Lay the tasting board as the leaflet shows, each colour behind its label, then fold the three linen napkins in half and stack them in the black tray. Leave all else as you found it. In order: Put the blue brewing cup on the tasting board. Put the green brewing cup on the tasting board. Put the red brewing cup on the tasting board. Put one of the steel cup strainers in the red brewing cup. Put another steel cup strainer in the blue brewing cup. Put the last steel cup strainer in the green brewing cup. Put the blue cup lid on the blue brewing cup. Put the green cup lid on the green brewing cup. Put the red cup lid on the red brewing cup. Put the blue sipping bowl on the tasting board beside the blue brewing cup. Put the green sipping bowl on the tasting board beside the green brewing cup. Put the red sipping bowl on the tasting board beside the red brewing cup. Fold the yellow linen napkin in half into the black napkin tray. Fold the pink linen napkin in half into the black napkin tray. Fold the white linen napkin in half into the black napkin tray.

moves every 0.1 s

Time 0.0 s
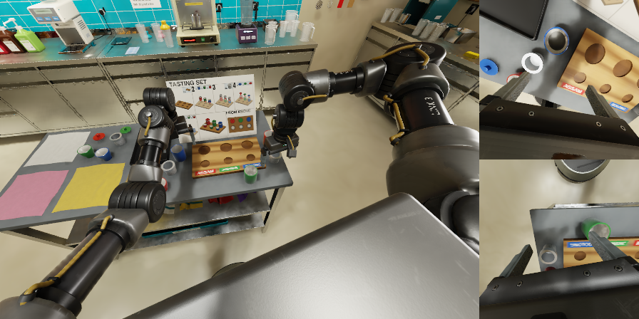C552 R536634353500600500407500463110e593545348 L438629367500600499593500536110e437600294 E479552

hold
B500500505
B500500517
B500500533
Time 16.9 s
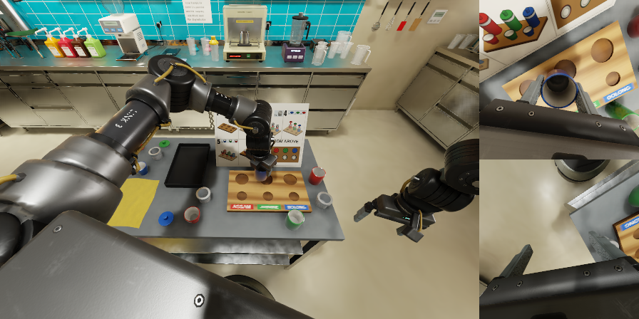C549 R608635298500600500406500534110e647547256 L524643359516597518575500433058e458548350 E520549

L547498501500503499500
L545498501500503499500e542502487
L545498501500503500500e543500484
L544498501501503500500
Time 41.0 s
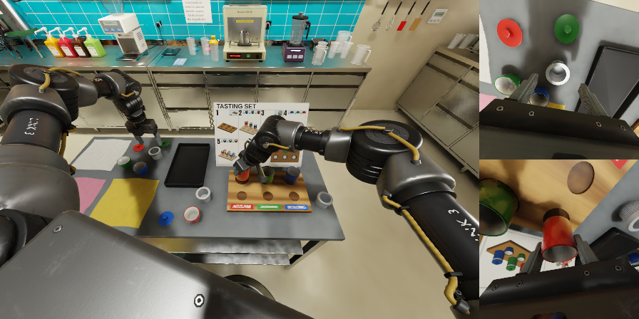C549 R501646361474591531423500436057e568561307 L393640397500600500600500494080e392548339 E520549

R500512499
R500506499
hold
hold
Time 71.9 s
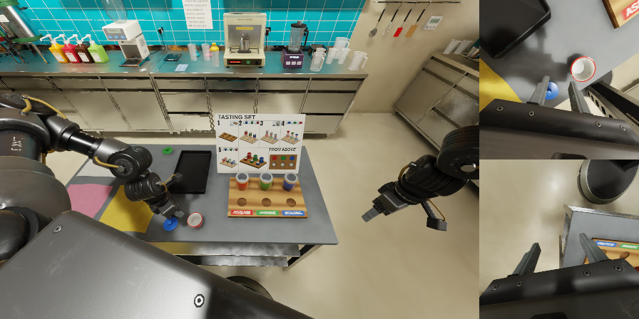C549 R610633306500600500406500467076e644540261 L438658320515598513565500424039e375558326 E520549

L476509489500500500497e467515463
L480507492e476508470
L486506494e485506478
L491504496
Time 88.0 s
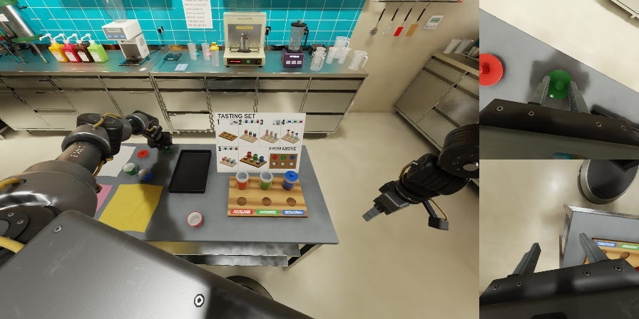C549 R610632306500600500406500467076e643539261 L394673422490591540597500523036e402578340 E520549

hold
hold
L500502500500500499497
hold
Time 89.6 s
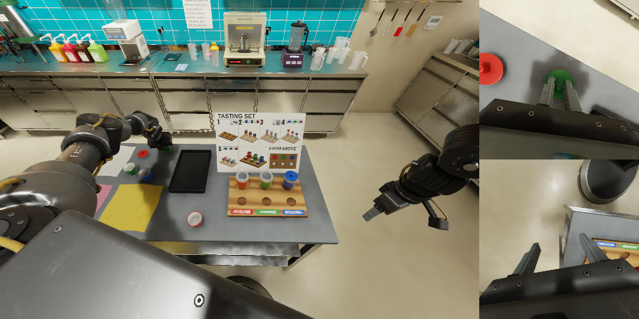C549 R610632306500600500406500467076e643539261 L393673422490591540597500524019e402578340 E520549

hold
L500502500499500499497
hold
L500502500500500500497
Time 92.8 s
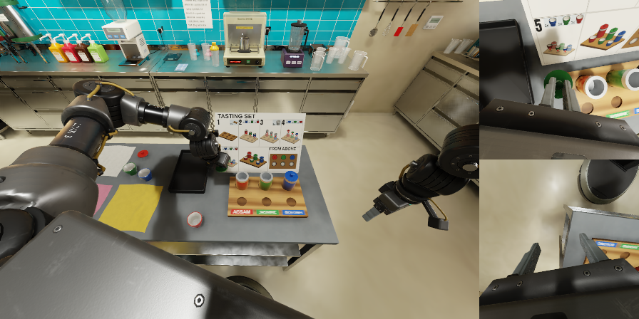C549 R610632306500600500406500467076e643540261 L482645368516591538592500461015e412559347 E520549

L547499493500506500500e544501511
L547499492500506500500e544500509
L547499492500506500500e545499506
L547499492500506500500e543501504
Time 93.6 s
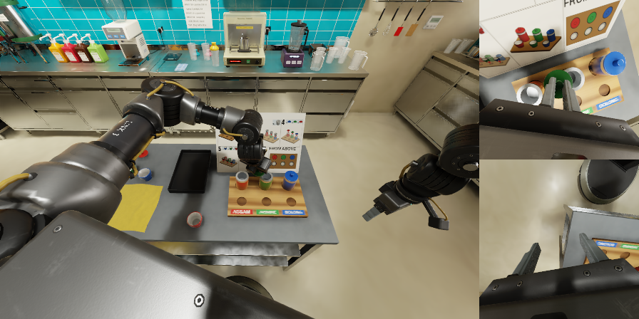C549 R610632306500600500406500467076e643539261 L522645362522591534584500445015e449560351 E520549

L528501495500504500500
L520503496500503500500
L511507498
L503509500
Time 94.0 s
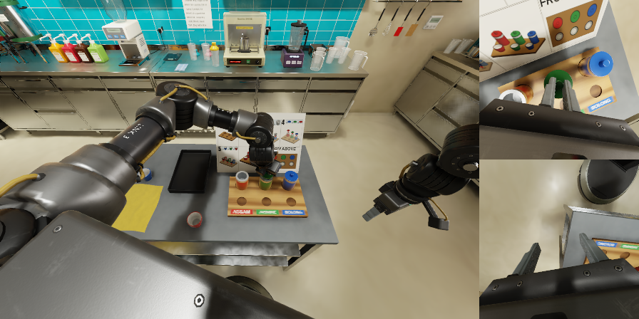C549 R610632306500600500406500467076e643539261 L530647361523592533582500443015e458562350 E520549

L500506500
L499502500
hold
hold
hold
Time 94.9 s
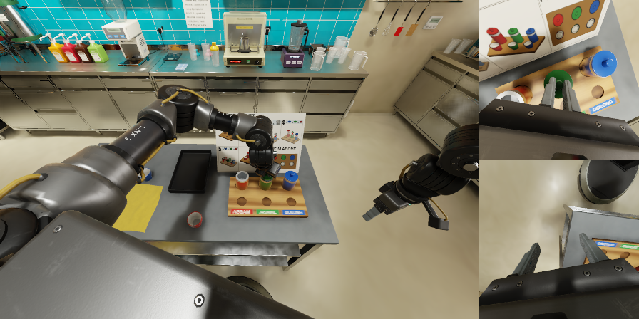C549 R610632306500600500406500467076e643539261 L530650361523592533582500443015e458564350 E520549

L500506500
L500505500
L500504499
hold
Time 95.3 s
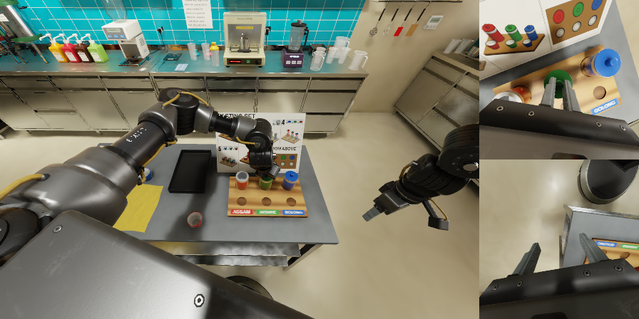C549 R610632306500600500406500467076e643539261 L530652361523591533582500443015e458566349 E520549

hold
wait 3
L500500500500500500521
hold
hold
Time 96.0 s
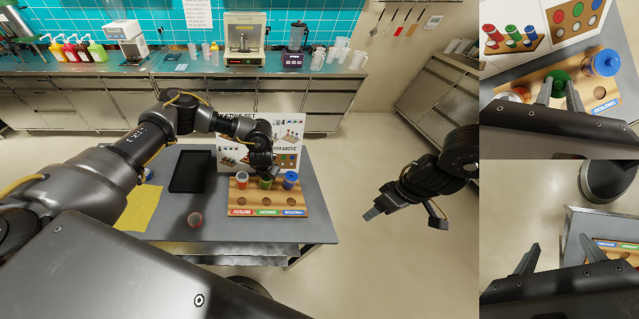C549 R610632306500600500406500467076e643539261 L530652361523591533582500443026e458566349 E520549

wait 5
L499500500
hold
hold
hold
L500494500
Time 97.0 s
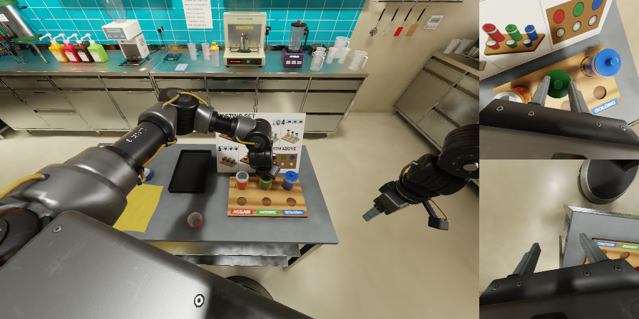C549 R610632306500600500406500467076e643539261 L530652361523591533582500443036e458566350 E520549

L499487500
L498481500
L495479501e495482503
L485483502500498500500
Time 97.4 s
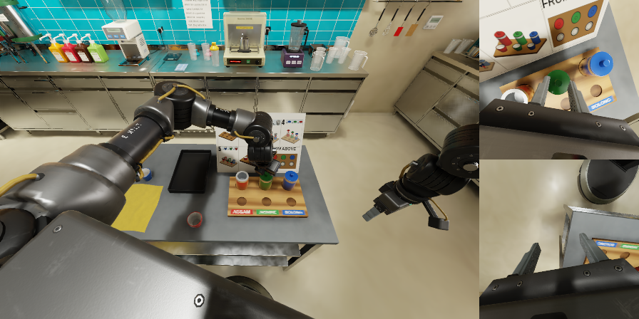C549 R610632306500600500406500467076e643539261 L529645361523591533582500443036e457560350 E520549

L473489504501495500500
L462496506501494500500
L455501507500493500500
L452503508500493500500e458500502
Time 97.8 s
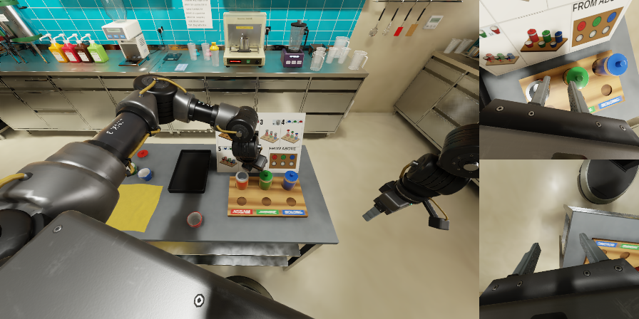C549 R610632306500600500406500467076e643539261 L513642363521591536587500450036e443558352 E520549

L451502508500493500500e457496500
L452501507501493500500
L453501507501492500500
L453503507500492500500
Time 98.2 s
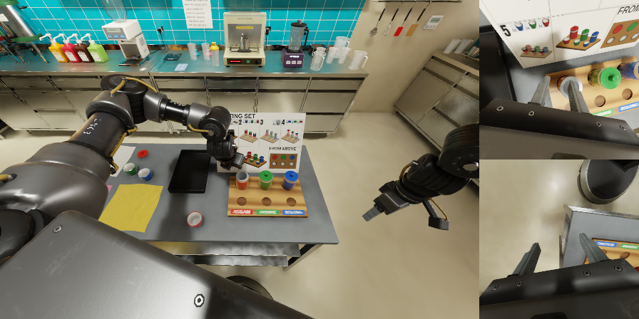C549 R610632306500600500406500467076e643539261 L492643366517591539592500460036e425558351 E520549

L452502507500493500500
L452502507500493500500e456500488
L452502508501493500500e459498485
L453502510501493500500e459500483
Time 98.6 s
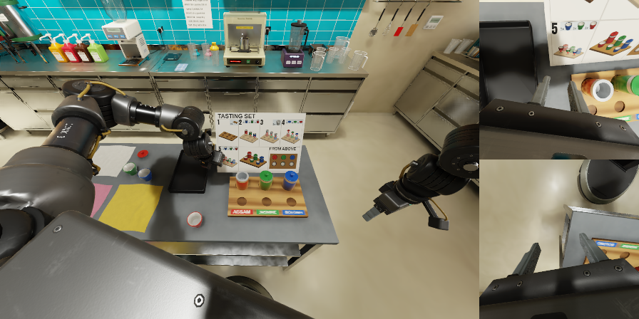C549 R610632306500600500406500467076e643539261 L471644370513590541595500470036e405558345 E520549

L455503512501492500500e461501483
L455504515501492500500e465501481
L456505518501492500500e468502481
L455506519501492500500e469501481
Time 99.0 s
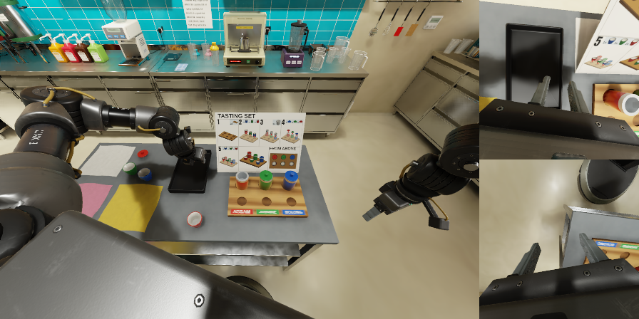C549 R610632306500600500406500467076e643539261 L451645376508590543598500482036e389558337 E520549

L455505520501492500500
R500500500 L456505519501492500500
L457505518501492500500
L456505519501492500500
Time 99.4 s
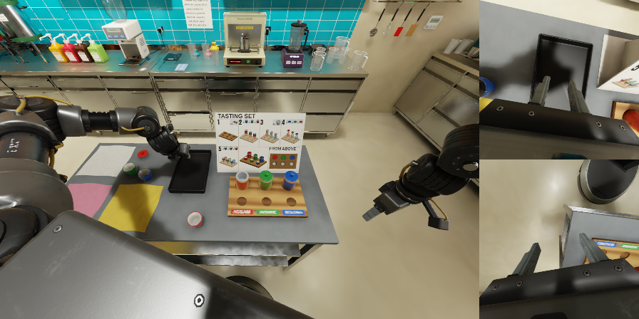C549 R610632306500600500406500467076e643539261 L434648384503589545600500493036e379559329 E520549

L456505519501492500500
L456505519501492500500e488498489
L455505519501492500500
L456505519502492500500
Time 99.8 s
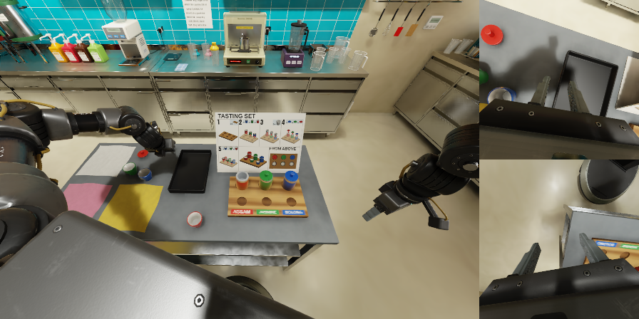C549 R610632306500600500406500467076e643539261 L412650393497589546600500506036e373559324 E520549

L456505518501491501500
L457504519501492500500
L456505519501492500500
L455505519502492501500
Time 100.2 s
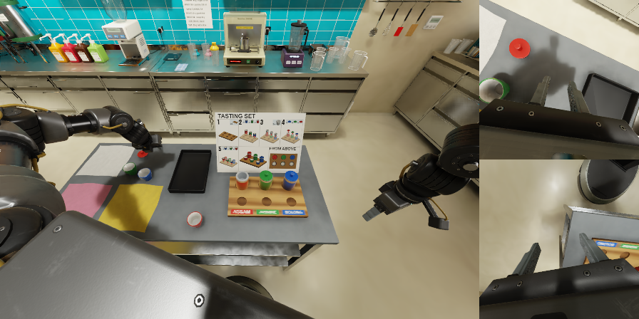C549 R610632306500600500406500467076e643539261 L392653401491588546598500519036e371561322 E520549

L456505519502492501500e504502504
L457505518501492500500
L458504518501492500500
L461505516501492500500
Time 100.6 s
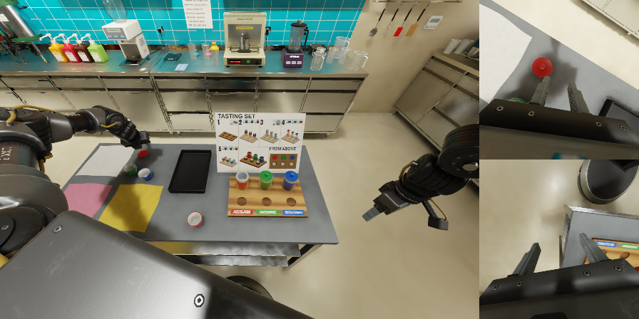C549 R610632306500600500406500467076e643540261 L372655409485587546595500531036e374563324 E520549

L465505515501493500500
L476508510501496501500
L487512506501498501500
L495513502
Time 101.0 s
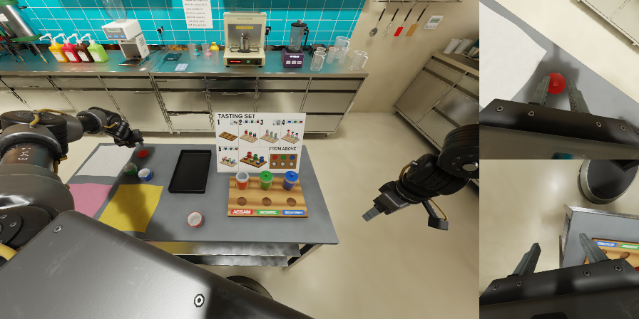C549 R610632306500600500406500467076e643540261 L361659414482587546593500537036e379568328 E520549

L499511500
L500506499
hold
hold
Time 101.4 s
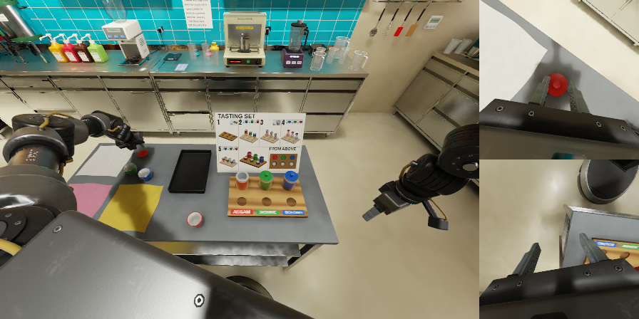C549 R610632306500600500406500467076e643540261 L361662414481587546593500537036e380570328 E520549

L500500500
hold
L500504500
L500510500
L500515499
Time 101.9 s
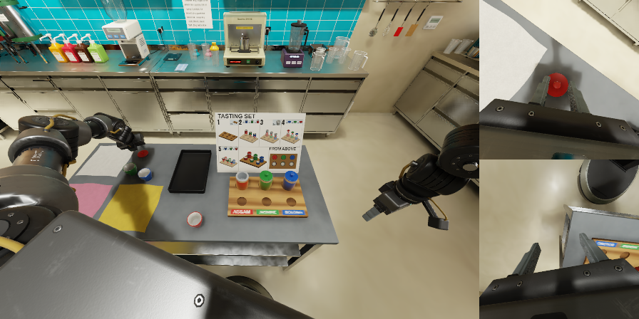C549 R610632306500600500406500467076e643540261 L361665414481587546593500537036e381572329 E520549

L500519499
L500519500
L500516500
L500509500
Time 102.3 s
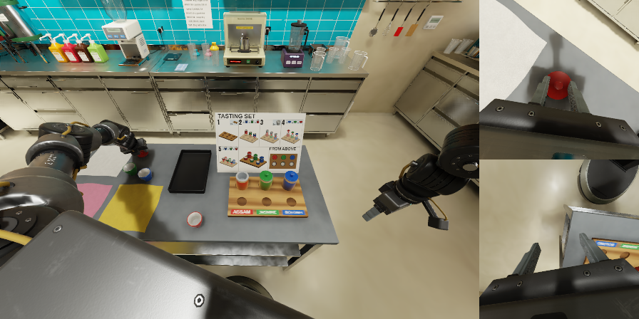C549 R610632306500600500406500467076e643540261 L361673414481587546593500537036e385578330 E520549

hold
L500500499
hold
hold
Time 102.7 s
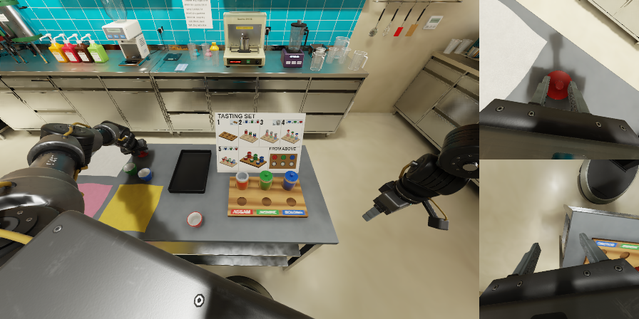C549 R610632306500600500406500467076e643540261 L361673414481587546593500537036e386579330 E520549

L500500500500500500497
hold
hold
L500500500500500500497
hold
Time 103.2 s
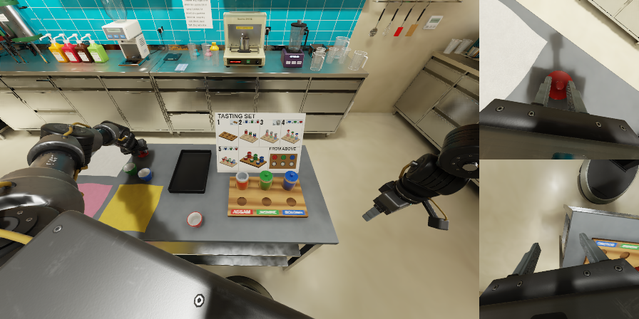C549 R610632306500600500406500467076e643540261 L361673414481587546593500538030e386579330 E520549

L500500500500500500497
hold
L500500500500500500497
hold
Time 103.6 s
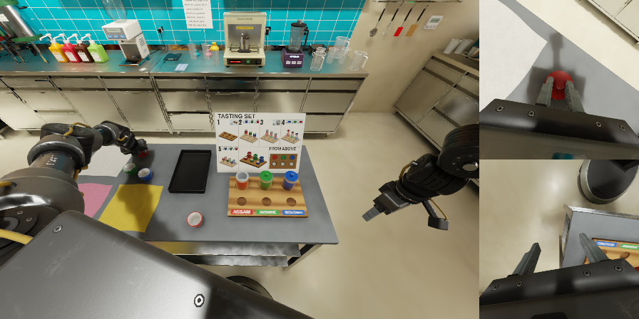C549 R610632306500600500406500467076e643540261 L361673414481587546593500538024e386579330 E520549

L500500500500500500497
hold
L500500500500500500497
hold
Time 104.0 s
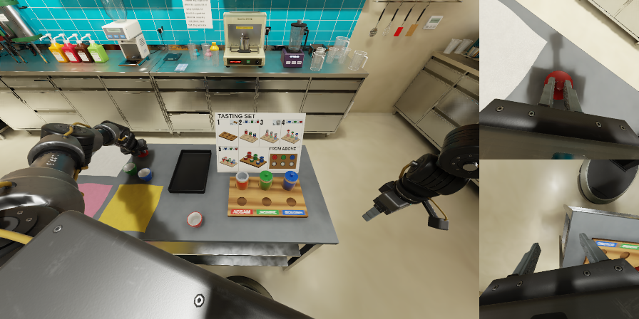C549 R610632306500600500406500467076e643540261 L361673414481587546593500538018e386579330 E520549

L500500500500500500497
hold
L500500500500500500497
hold
L500500500500500500497
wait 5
L501500501
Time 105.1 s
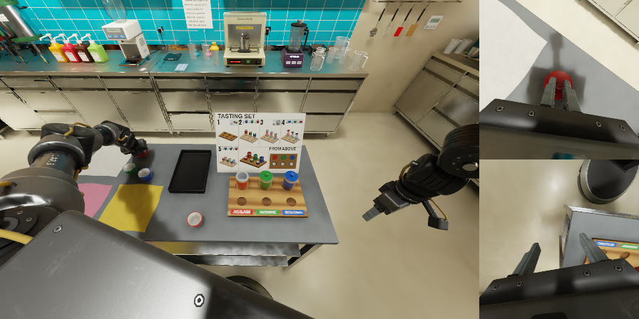C549 R610632306500600500406500467076e643540261 L361673414481587546593500538015e386579330 E520549

hold
hold
hold
L500493500
L500486500
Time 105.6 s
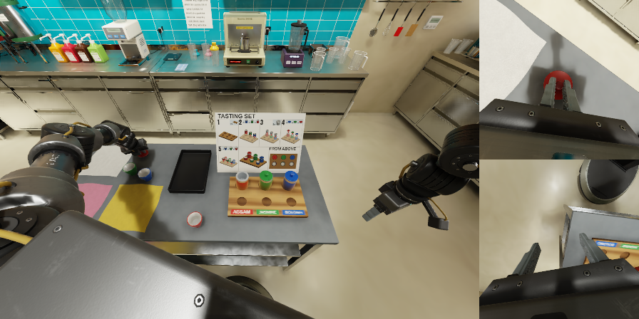C549 R610632306500600500406500467076e643540261 L361673414481587546593500537015e385578330 E520549

L500478499e488480498
L502473499e487476496
L508472495500501500500
L517476492500503500500
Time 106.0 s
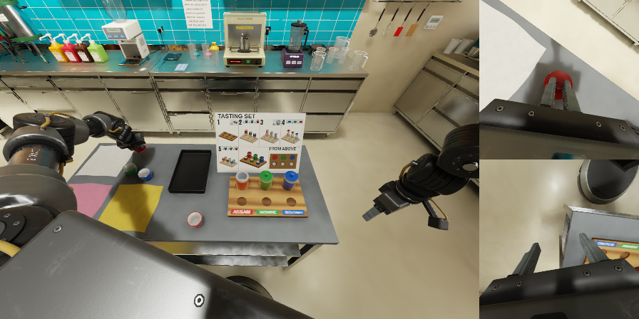C549 R610632306500600500406500467076e643540261 L363661413481587546593500537015e379569328 E520549

L529483487500506500500
L540490482499509500500
L545493479500510499500
L546495479500510499500
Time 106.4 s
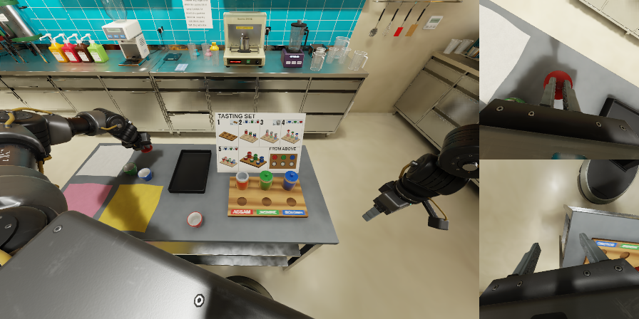C549 R610632306500600500406500467076e643540261 L376656408486587548596500528015e372563322 E520549

L546495479500510500500e494492495
L546495479500510500500
L547495478499510499500
L546495478499510499500
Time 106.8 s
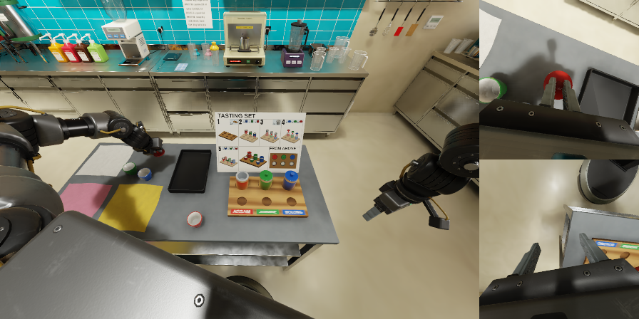C549 R610632306500600500406500467076e643539261 L396653398493587550599500513015e370561320 E520549

L546495479500509500500
L546496479500509500500
L546496479500510500500e508498509
L546495478500510500500
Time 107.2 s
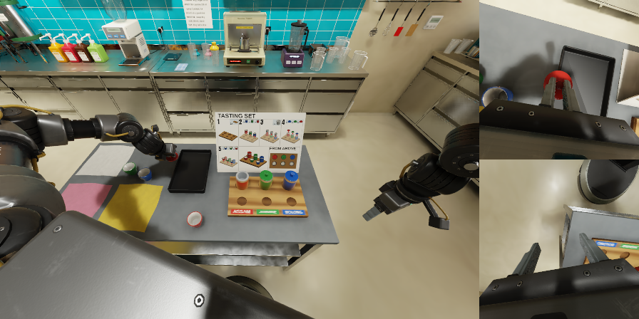C549 R610632306500600500406500467076e643539261 L416651389501587550600500499015e372560322 E520549

L545495479500510500500
L545496478499510500500
L546495478499510499500
L546495479500509499500e521499518
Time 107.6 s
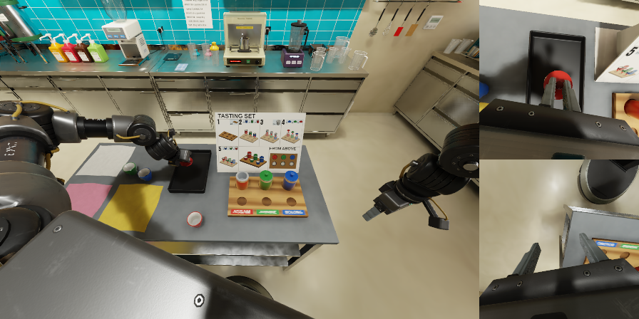C549 R610632306500600500406500467076e643539261 L439649378509587549598500481015e378561328 E520549

L546495479500509500500
L546495480500510500500
L547496483500509500500
L548496486499508500500e539499524
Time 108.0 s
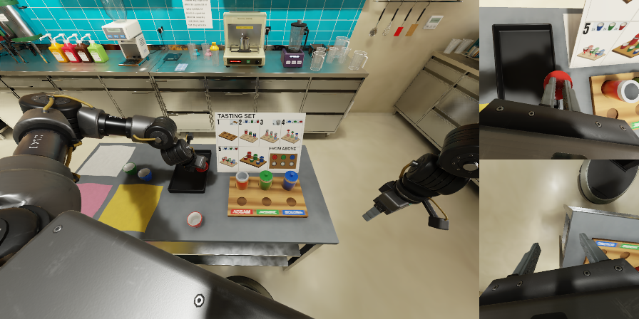C549 R610632306500600500406500467076e643539261 L459647370516587547595500468015e390562337 E520549

L549496488499508500500e543496524
L549496490500508500500
L549497490500508500500
L548497490500507500500
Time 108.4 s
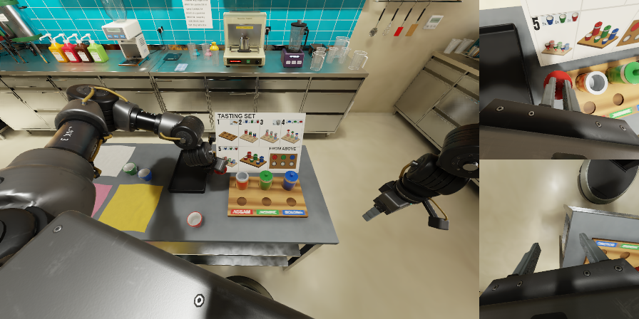C549 R610632306500600500406500467076e643539261 L479646366521587545591500458015e410561346 E520549

L544497490500507500500
L540497491500506500500e539498509
L532498493500505500500e532496506
L524500494500504500500
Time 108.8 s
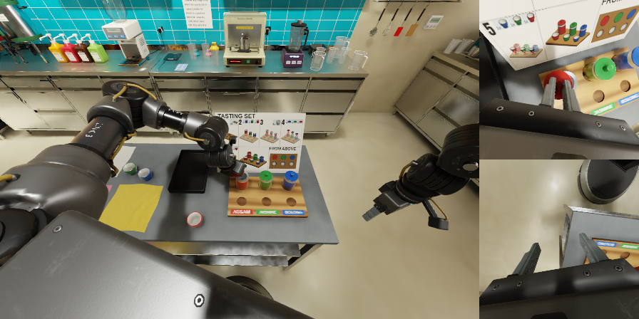C549 R610632306500600500406500467076e643539261 L498645362525587543586500449015e427561351 E520549

L513505497
L504508499
L500506500
hold
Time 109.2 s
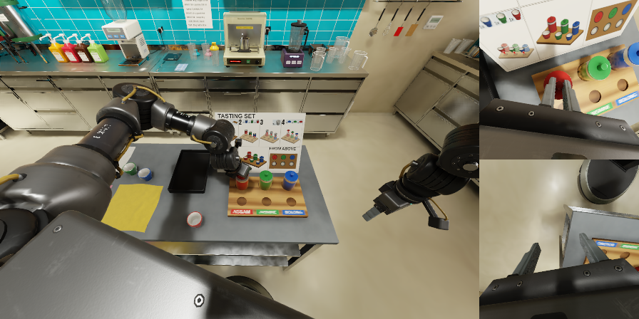C549 R610632306500600500406500467076e643539261 L503647361526587542585500447015e430563351 E520549

hold
hold
hold
hold
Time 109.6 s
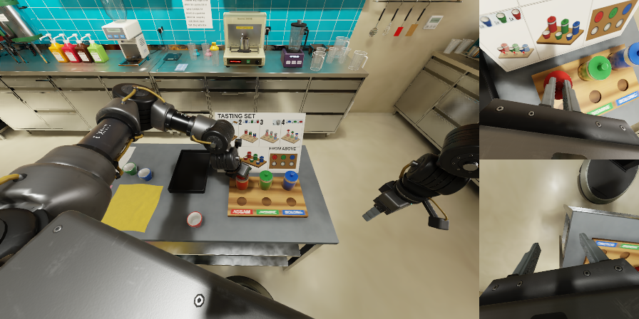C549 R610632306500600500406500467076e643539261 L503647361526587542585500447015e430563351 E520549

L500500499
hold
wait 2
L501501500
L501504501
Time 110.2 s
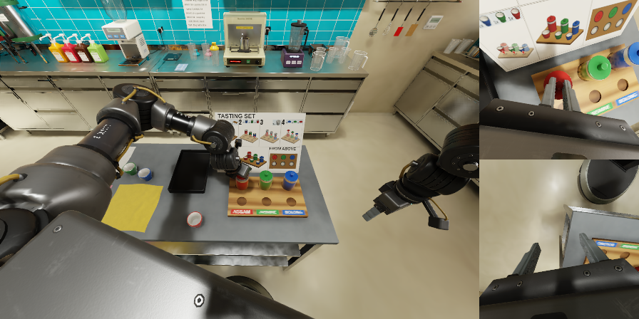C549 R610632306500600500406500467076e643539261 L503648361526587542585500447015e430563351 E520549

L500506501
L500506500
L500505500
L500505500
